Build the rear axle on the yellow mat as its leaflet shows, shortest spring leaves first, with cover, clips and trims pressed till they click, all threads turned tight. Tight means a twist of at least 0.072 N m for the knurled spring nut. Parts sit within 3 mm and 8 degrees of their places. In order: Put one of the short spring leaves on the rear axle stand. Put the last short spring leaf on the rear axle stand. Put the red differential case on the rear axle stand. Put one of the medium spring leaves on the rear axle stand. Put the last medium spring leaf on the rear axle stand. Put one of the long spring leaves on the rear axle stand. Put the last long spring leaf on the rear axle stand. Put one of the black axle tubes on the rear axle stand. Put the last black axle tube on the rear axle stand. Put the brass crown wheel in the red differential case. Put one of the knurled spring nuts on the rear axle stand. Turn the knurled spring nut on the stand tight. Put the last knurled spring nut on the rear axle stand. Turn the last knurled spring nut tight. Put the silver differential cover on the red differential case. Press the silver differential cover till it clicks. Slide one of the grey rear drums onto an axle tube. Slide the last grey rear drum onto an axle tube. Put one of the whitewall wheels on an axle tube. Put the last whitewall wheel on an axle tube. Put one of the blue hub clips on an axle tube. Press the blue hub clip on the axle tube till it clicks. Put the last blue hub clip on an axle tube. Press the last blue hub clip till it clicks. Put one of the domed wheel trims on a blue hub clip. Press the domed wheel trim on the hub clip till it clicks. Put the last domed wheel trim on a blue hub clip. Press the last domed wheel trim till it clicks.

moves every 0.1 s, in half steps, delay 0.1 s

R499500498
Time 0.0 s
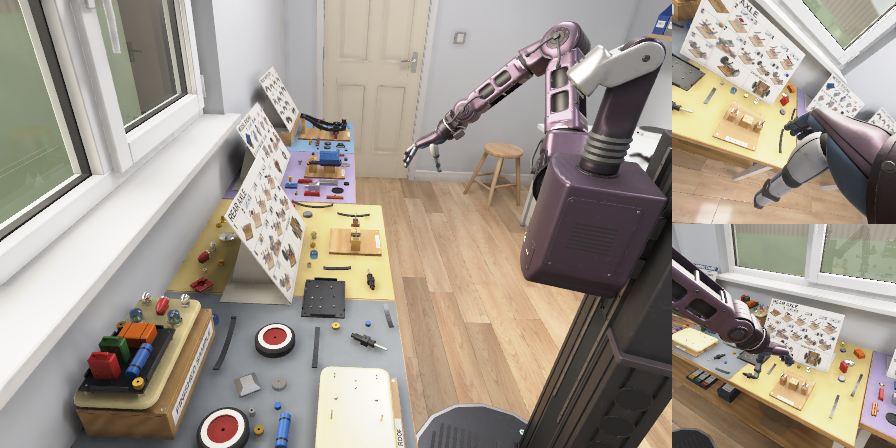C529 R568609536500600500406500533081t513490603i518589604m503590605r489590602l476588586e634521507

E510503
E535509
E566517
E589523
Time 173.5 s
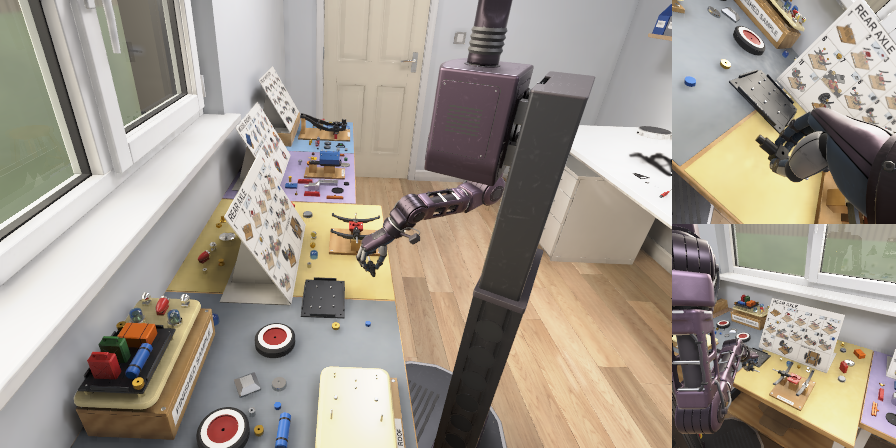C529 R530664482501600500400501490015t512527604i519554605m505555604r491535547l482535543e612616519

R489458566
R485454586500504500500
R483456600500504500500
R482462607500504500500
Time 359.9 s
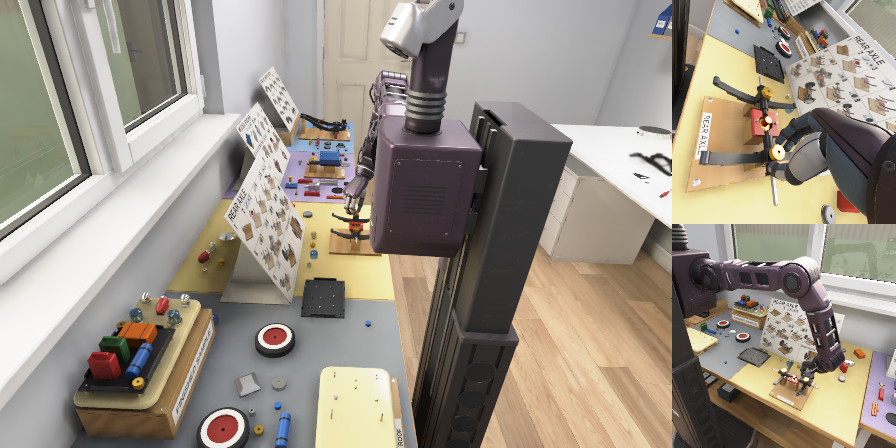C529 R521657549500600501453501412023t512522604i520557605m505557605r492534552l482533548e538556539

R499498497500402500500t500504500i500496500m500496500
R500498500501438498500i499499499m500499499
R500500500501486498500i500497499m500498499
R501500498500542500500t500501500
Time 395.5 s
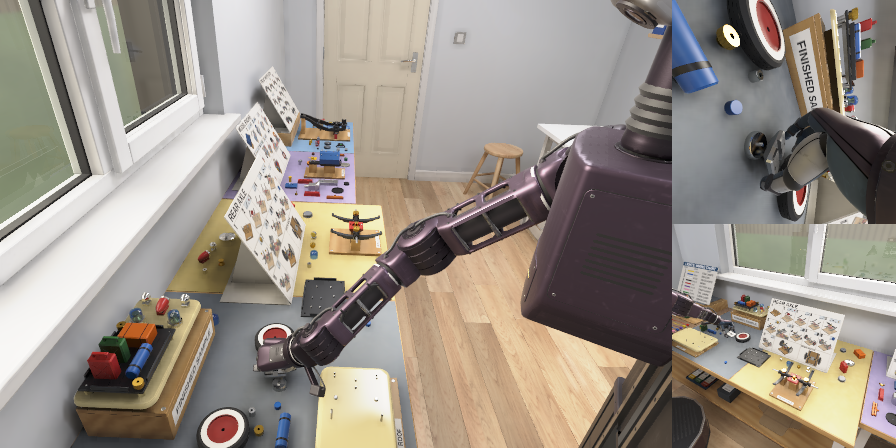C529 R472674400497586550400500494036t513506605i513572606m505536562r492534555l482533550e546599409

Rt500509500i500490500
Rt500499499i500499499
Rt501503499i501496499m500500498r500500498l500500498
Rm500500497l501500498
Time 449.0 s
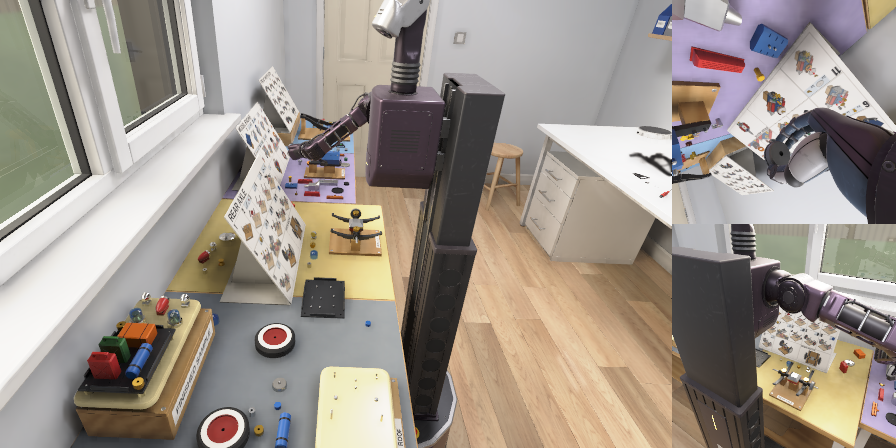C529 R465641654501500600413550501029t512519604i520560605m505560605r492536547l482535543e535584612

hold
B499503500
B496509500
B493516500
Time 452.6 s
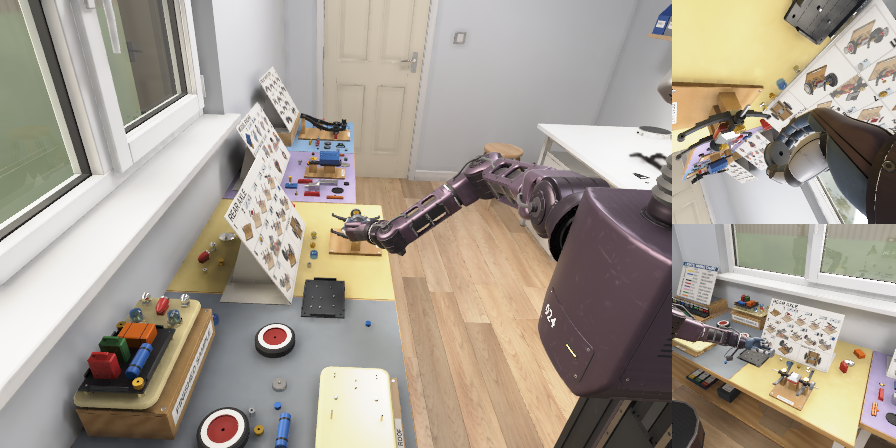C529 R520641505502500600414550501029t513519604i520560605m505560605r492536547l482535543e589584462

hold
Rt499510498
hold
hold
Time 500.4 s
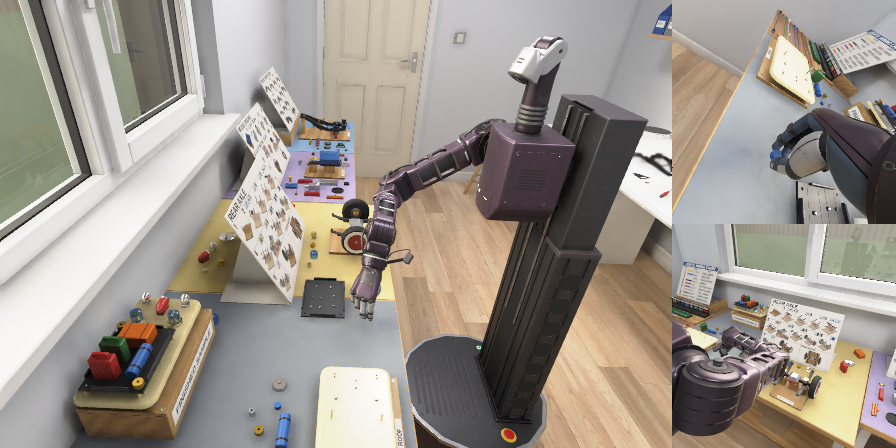C529 R526668440500600500463500407006t512528605i520548606m505544605r492535549l482534544e549622527

R502480501
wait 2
R501500498
hold
R496498505498502499500
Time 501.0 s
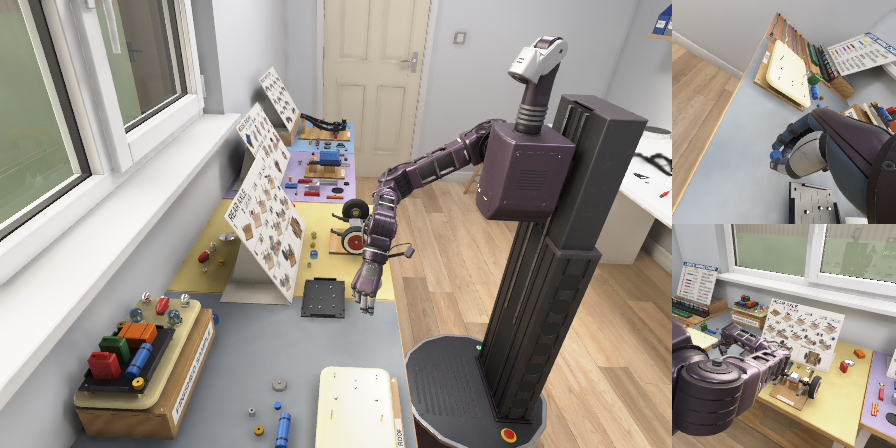C529 R526665440500600500463500407006t512528605i520548606m505544605r492535549l482535544e548621527

R483492525496510498500e494494526
R467484549494520498500
R449476576491528496500
R439470594485536494500t502509497i498493497r499501499
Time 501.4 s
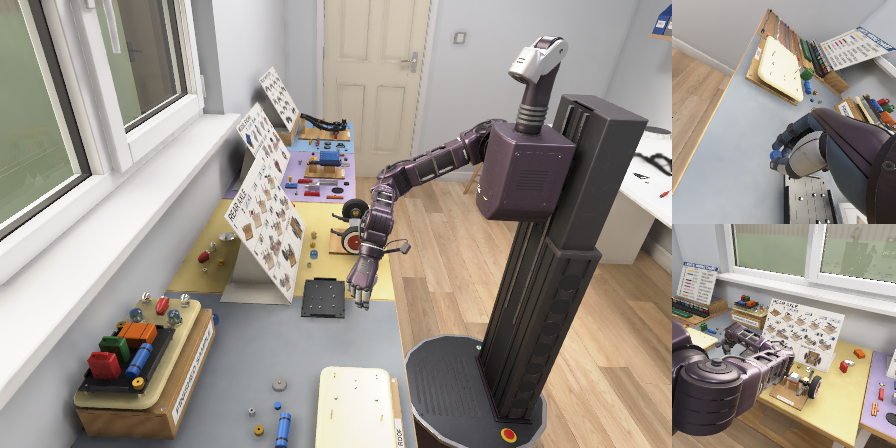C529 R521663447501600497454498411006t512528605i520548606m505544605r492535549l482535544e547620537

R436466606483540495500
R440464612483542495500
R447464617482542492500
R453464619480542490500e527492596
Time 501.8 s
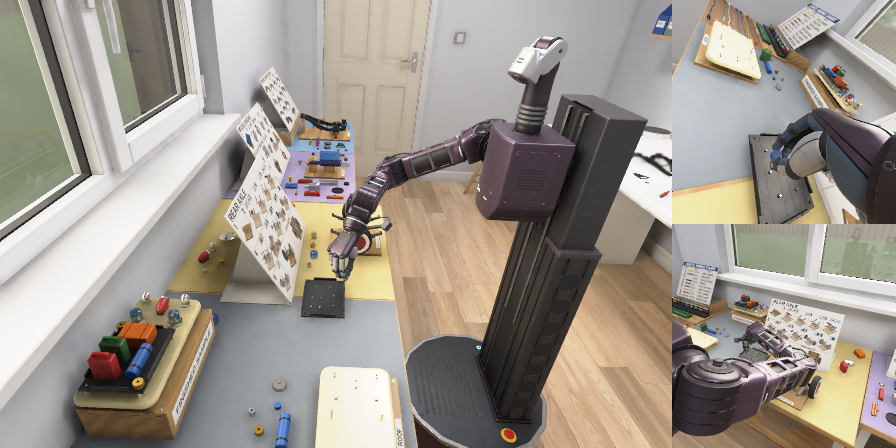C529 R508656470502599483430490429006t512527605i520547606m505544605r491536548l482535544e551621558

R457464619479540489500e534490594
R463464621477540488500e540490590
R469466621475542487500e546492586
R474466624474542485500m500498500
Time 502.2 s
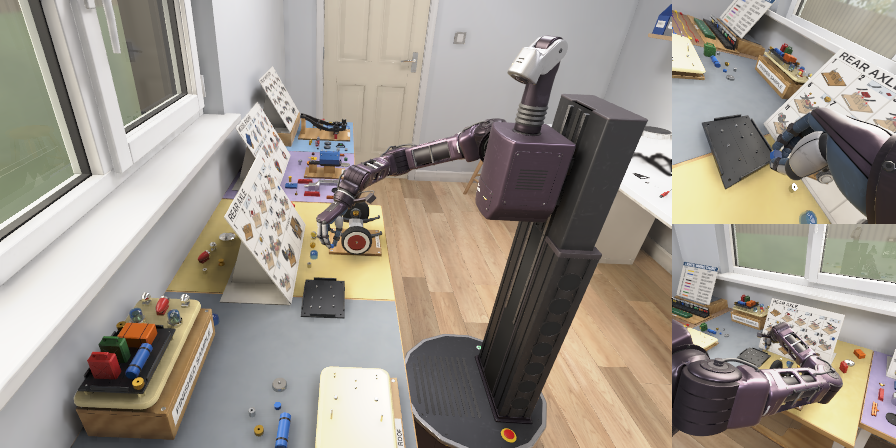C529 R499648495503594466411487455006t512527605i520547606m505544605r491536548l482535544e559619577

R480468626472540484500
R484470628469540481500
R488476627466540477500
R493480627464540472500
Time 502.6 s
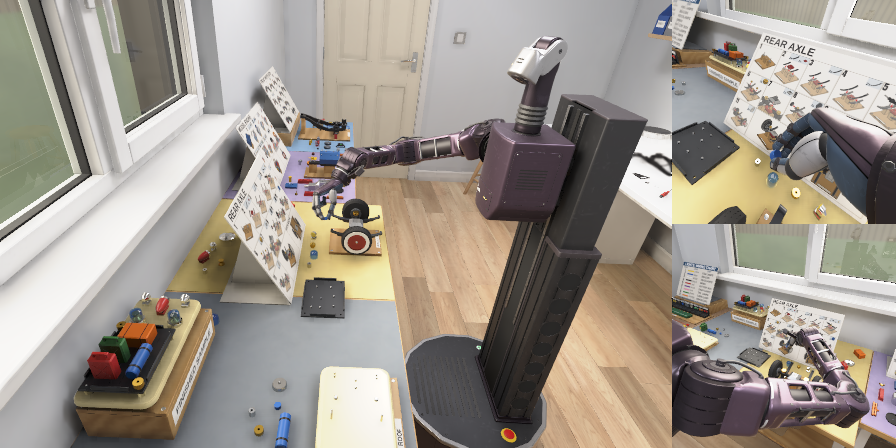C529 R494641522501584445401493487006t512527605i520547606m505545606r491536548l482535544e571616592

R498486629459540468500
R504496625456540464500
R511508615455536462500
R520518602454530459500
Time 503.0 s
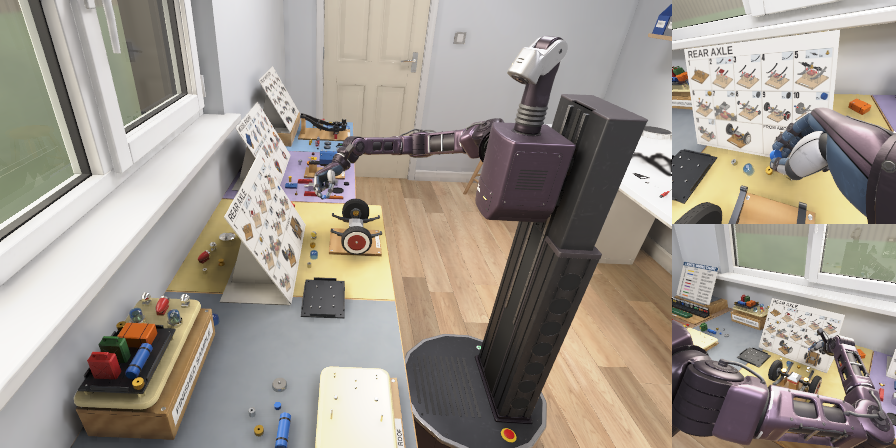C529 R494639548500563422403518515006t512527605i520547606m505545606r491536548l482535544e582613601

R531532587452526458500
R544544570454522459500
R556556552455516462500e541512511
R570566536457512467500t502509498m500497498
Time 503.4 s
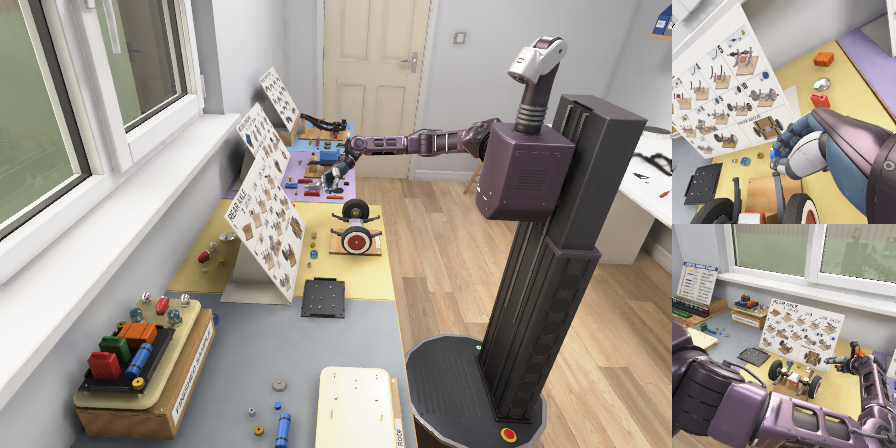C529 R502645566499533406416551519006t512527605i520548606m505544606r491536548l482535544e591615604

R580572521459508474500
R580570510463506480500
R566554502473504487500
R543534496485500494500
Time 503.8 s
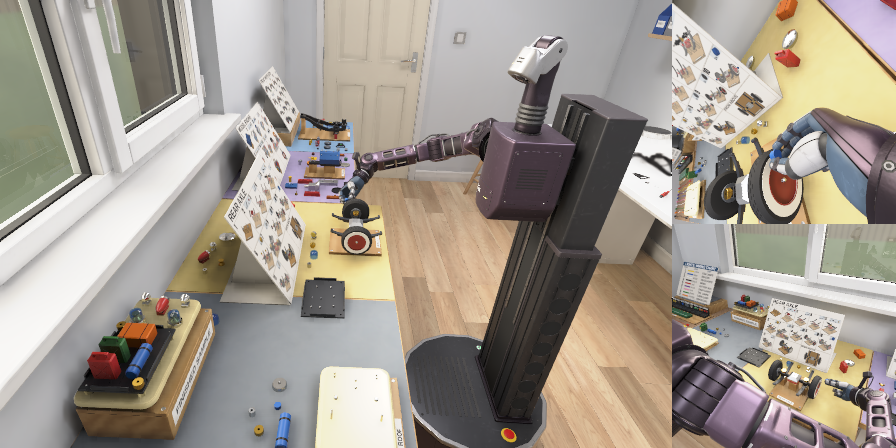C529 R518659570496505400428569507006t512527605i520548606m505544605r491536548l482535544e602621605

R521516496493500497500
hold
R501500498
hold
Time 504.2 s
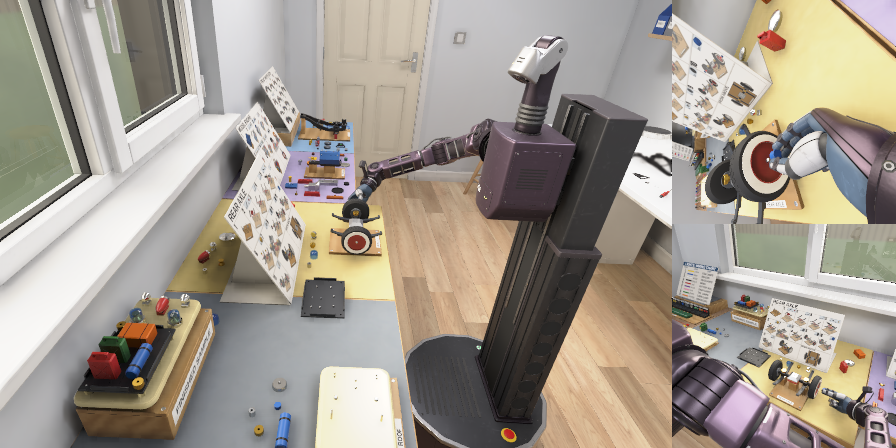C529 R522662570496500400430571503006t512527605i520548606m505544605r491536548l482535544e603622604

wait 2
R502500496500498500500
R503500493
R502500490502498501500
R501500487
R499500487
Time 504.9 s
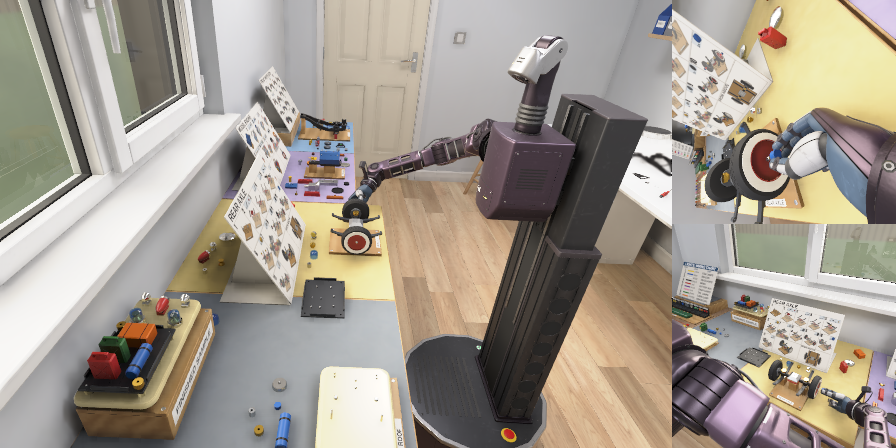C529 R522663568497501400429571503006t512527605i520548606m505544605r491536548l482535544e603622604

R500500485
R501498487
R501498487
R501500487
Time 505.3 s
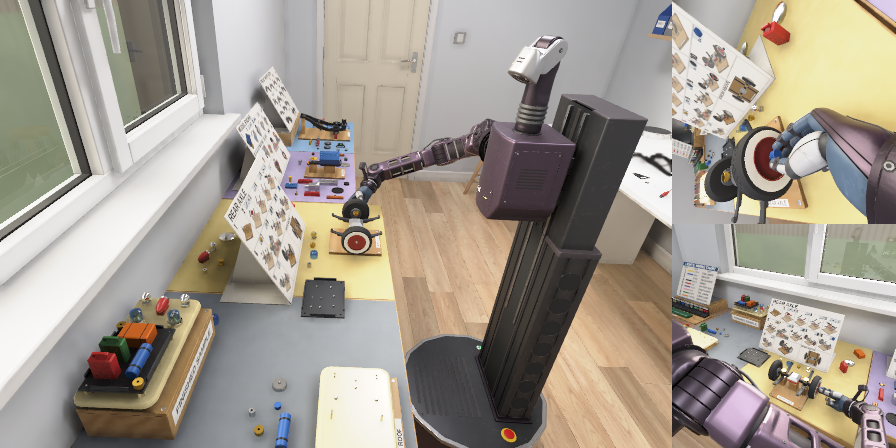C529 R522662566497501400429571503006t512527605i520548606m505544605r491536548l482535544e603622604

R501500487
R500498489t500509498m500499500
hold
hold
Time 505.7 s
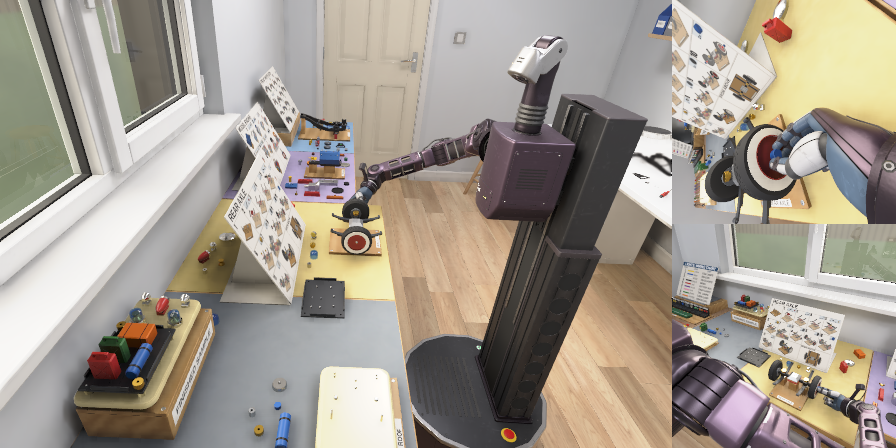C529 R522663564497501400429571503006t512528605i520548606m505544605r491536548l482535544e603622604

hold
Rt501508498i499494498m500498499
Rt501504499i499497499m500499499
Rt500499500i500501500m500501500
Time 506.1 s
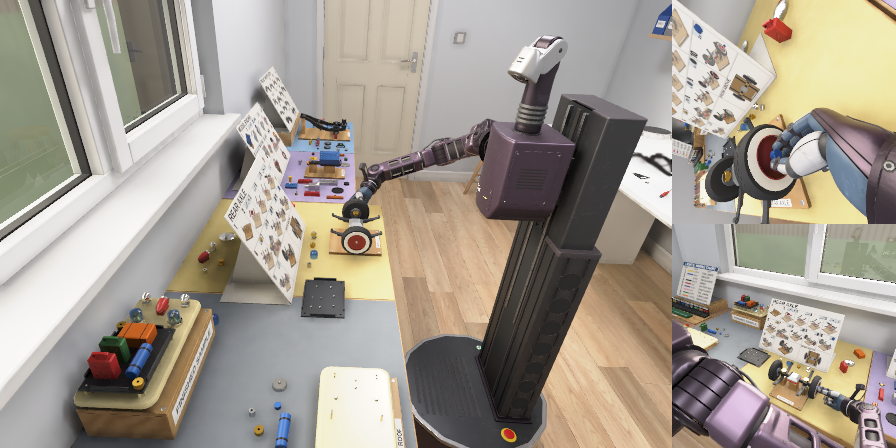C529 R522663564497501400429571503006t511528605i520548606m505544606r491536548l482535544e603622604

Rt500497500i500503500m500503500
Rt500495500i500504500m500505500
Rt501493500i500507500m500512500r500499502l500499502
Rt501493500i500507500m500511500r500498503l501498503
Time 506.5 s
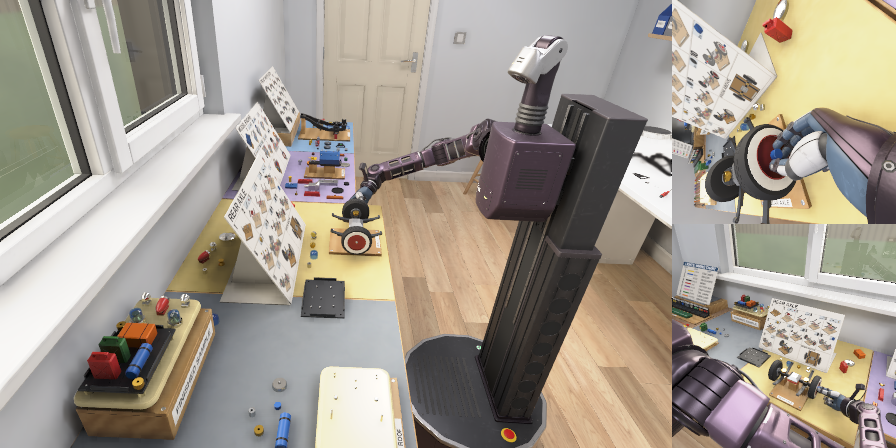C529 R522663564497501400429571503012t511525605i520551606m505548605r491536548l482535544e603622604

Ri500507500m500506500r500498503
Rt501497499i500504499m500501500r501498503l501498503
R500500500t501499499m500499500r500499503l500500501
R501500507t501502500i500502500m500499500r500500504l500500503
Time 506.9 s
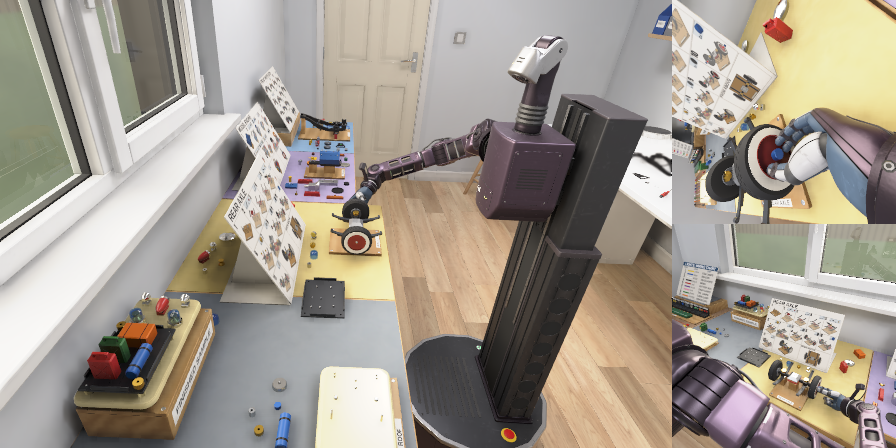C529 R522663564497501400429571502025t512519604i520558605m505556605r492533552l482532547e603622604

R502500512t500505499i499500500m500499499
R501500513t500500501i500501501m500499500r500501502
R496502509t500501500m500499500
R490504502t500504500i500498500m500497500r500501499l500501499
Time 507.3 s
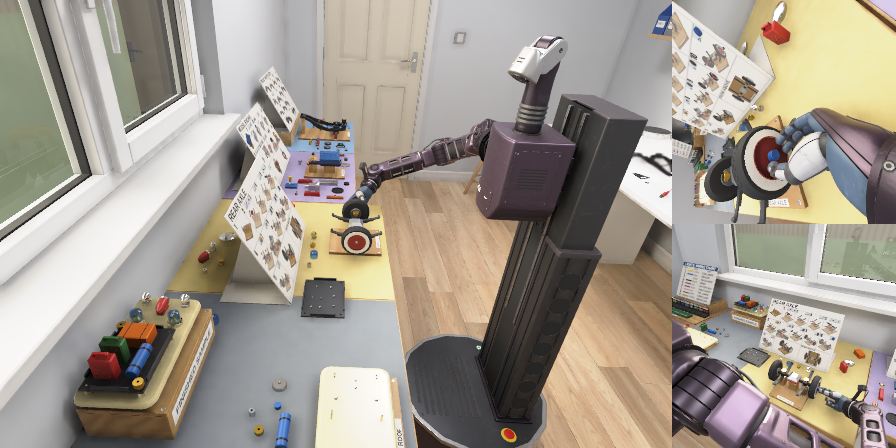C529 R522663567497501400429571503023t513521604i520559605m505555605r492534555l482532550e603622604

R486508496t500501500i500498500m501500500r500501500l500501500
R486510496t500505499i500497499m500499499r500500499
R490508498t500499500i500497500m500502500r500500501l500500501
Ri500498500
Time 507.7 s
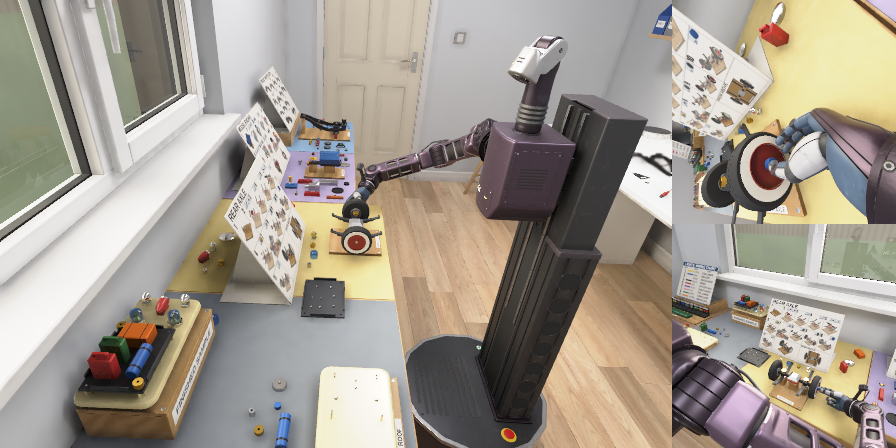C529 R519665567497501400429571502019t513523604i520557605m505554605r492534555l482533550e600625602

hold
hold
hold
hold
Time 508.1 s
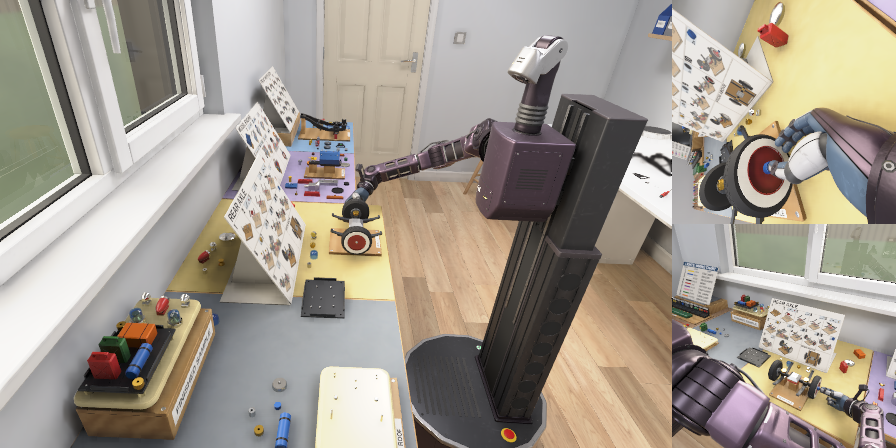C529 R519665567497501400429571503019t513523604i520555605m505555605r492534556l482533550e600625602

R500498496
R500498494
R501500492
R499500491t500500501
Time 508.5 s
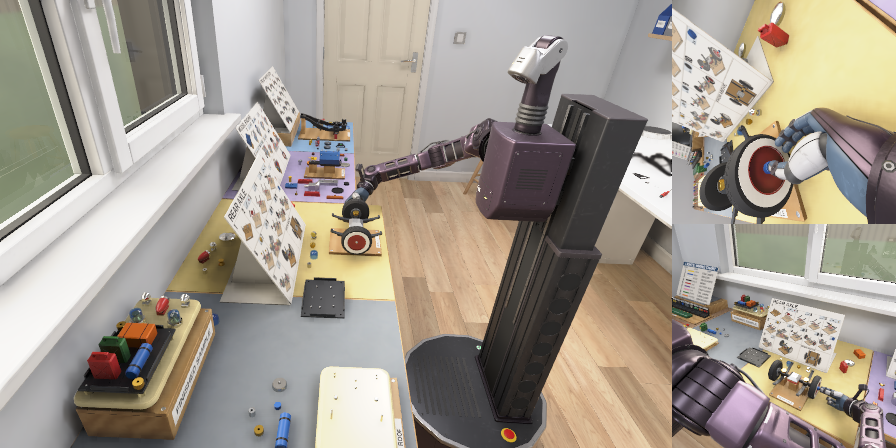C529 R519665567497501400429571503019t513523604i520555605m505555605r492534556l482533550e600625602

hold
hold
Rt499500500
R502498490
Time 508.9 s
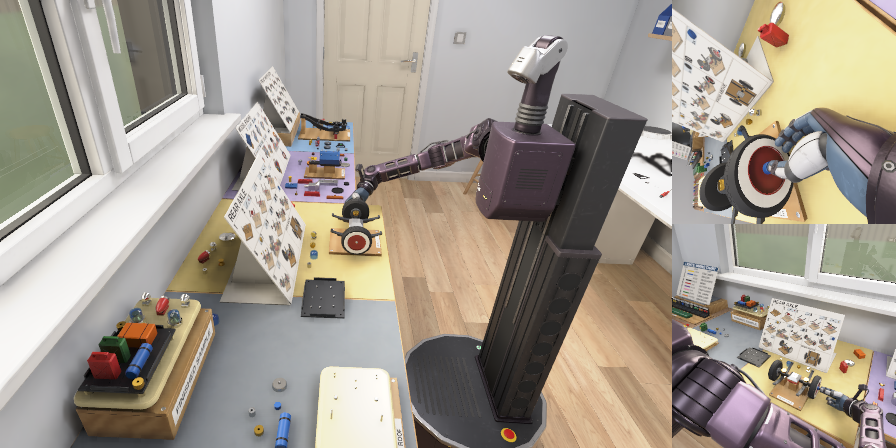C529 R519665567497501400429571502019t513523605i520555605m505555605r492534556l482533550e600625602

hold
Rt499500500
R499500491
hold
R500500494
R501500503
R500500515t499499500
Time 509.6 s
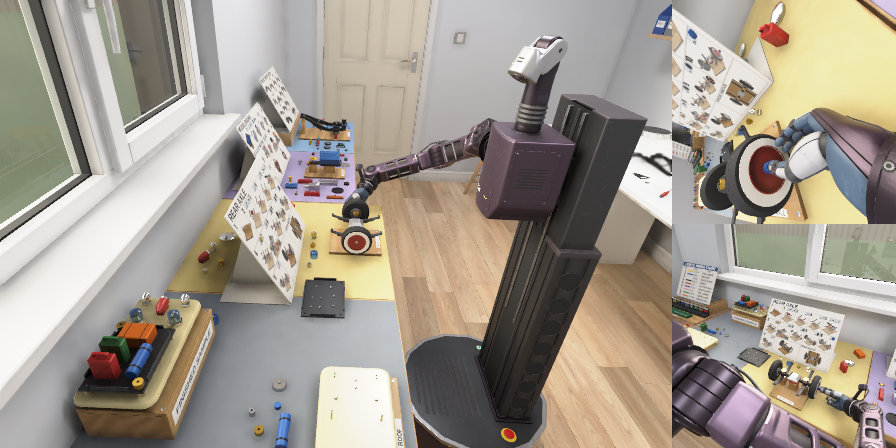C529 R519665567497500400429571502018t513524604i520555605m505555605r492534556l482533550e600625602

R502500522t500499500
R502500520
R502498512
hold
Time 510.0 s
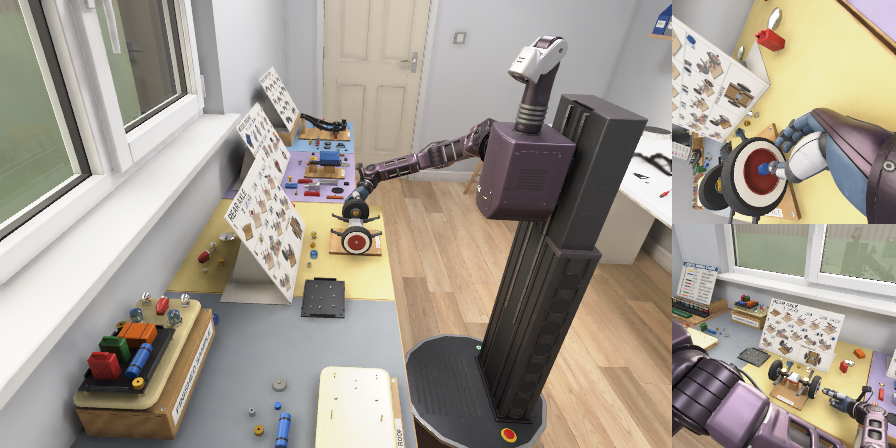C529 R519665571497501400429571502019t512523605i520555605m505555605r492534556l482533550e600625602

hold
R499498497502500501500t500499500i500501500m500502500
R494486500512500507500t500497500i500503500m500503500
R489470500524498516500m500503500
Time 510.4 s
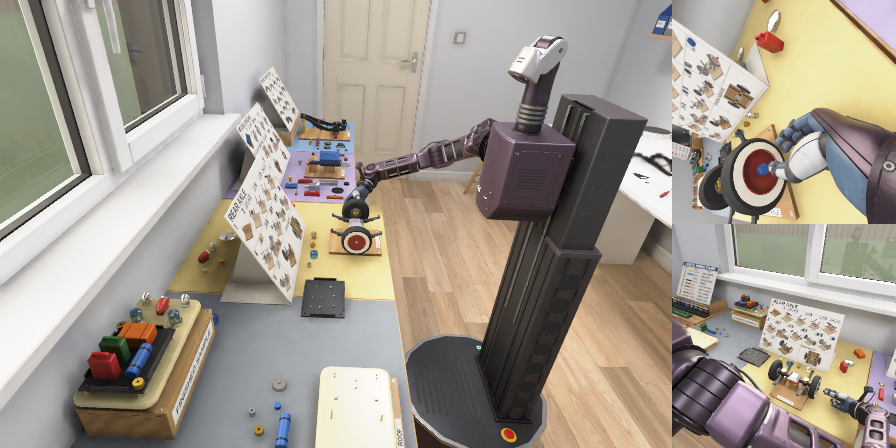C529 R519664571497502400429570503021t512523605i520556605m505556605r492534556l482533550e600624603

R488452502538492524500
R486438503548488531500
R487428501553484535500
R490426494553480535500
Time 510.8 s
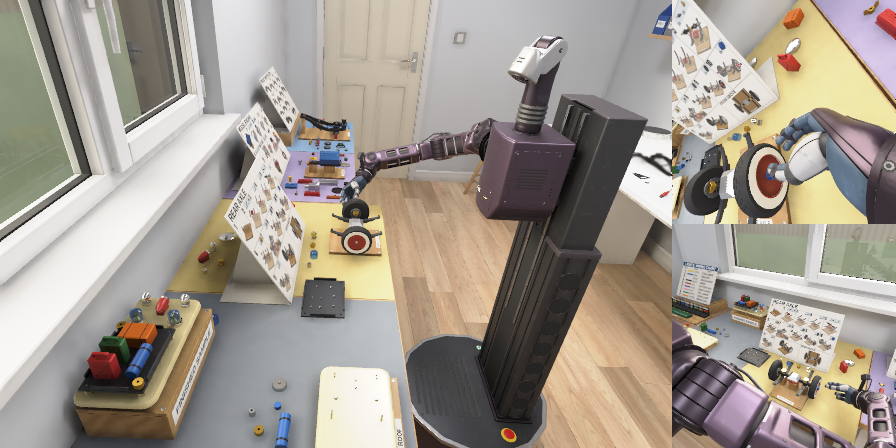C529 R516655572500531405416552517026t512520605i520558605m505558605r492534556l482533550e602613608

R491426485548476535500
R491430481543476533500
R493442480532480526500
R497458481523484518500
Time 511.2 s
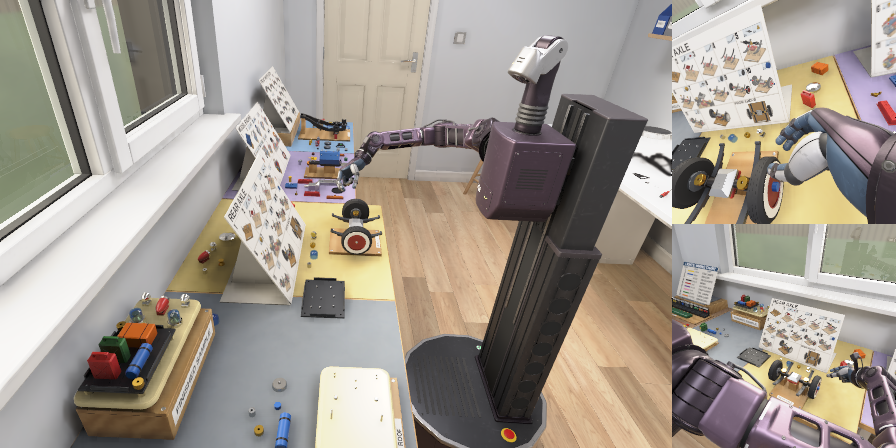C529 R514641570503562421404524515026t512520605i520558605m505559605r492534556l482533550e602605610

R501478487511492509500
R500492496
hold
hold
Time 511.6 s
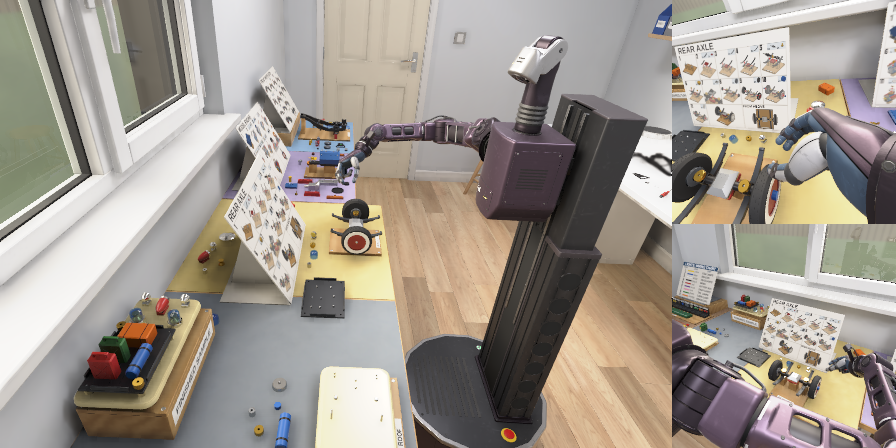C529 R514637568503568426402517511026t512520605i520558605m505559605r492534556l482533550e602604611

hold
B500504500
B500511500
B500520500
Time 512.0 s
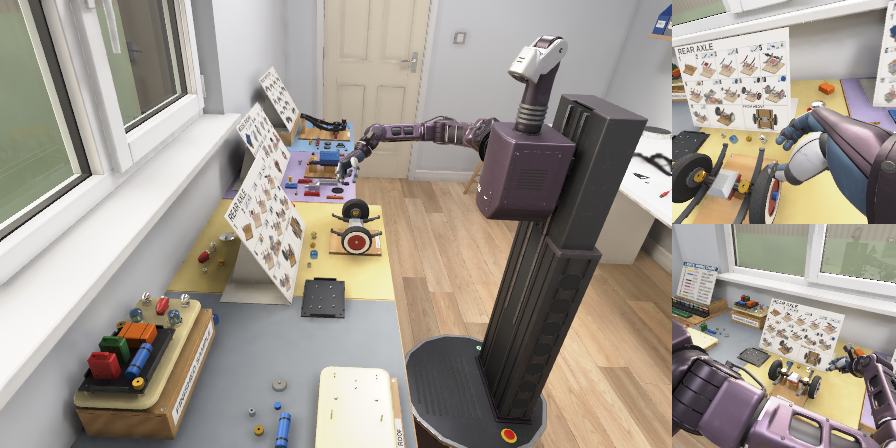C529 R514637567503567426402517511026t512520605i520558605m505559605r492534556l482533550e602604609

B500528500
B500535500
B499542500
B499548500
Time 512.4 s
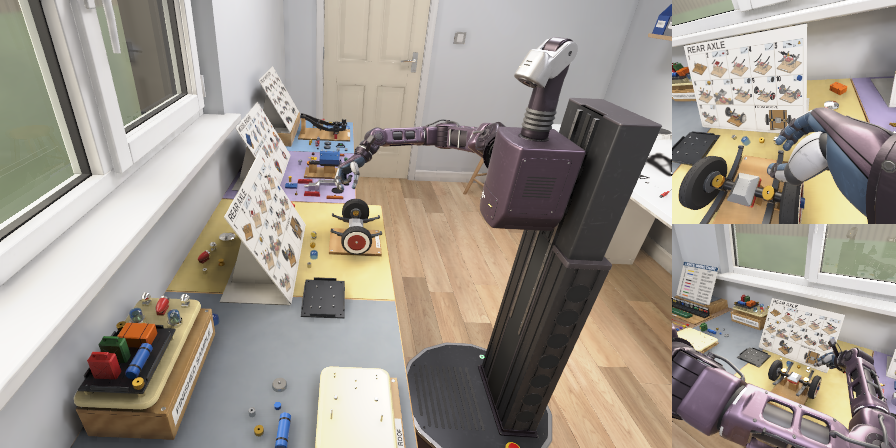C529 R513637552503567426402517511026t512520605i520558605m505559605r492534556l482533550e601604594

R502498496 B500554500
B500560500
B499563500
B499566500
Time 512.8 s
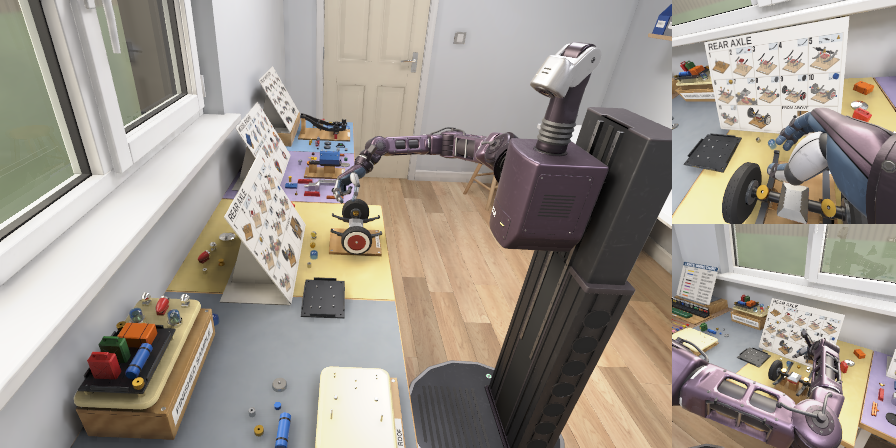C529 R512637526503567426402517511026t512520605i520558605m505559605r492534556l482533550e600604569

B499569500
B499571500
B500571501
B500571501
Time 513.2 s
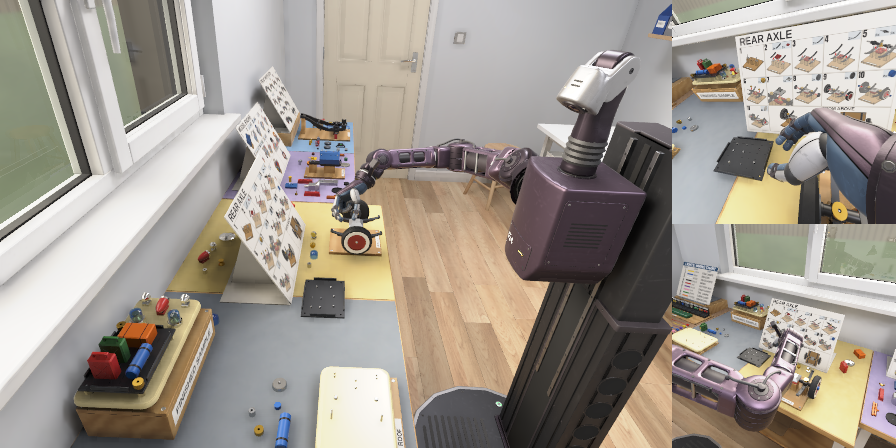C529 R511637495503567426402517511026t512520605i520558605m505559605r492534556l482533550e599604538

B499569500
B499568500
B500563500
B500559500
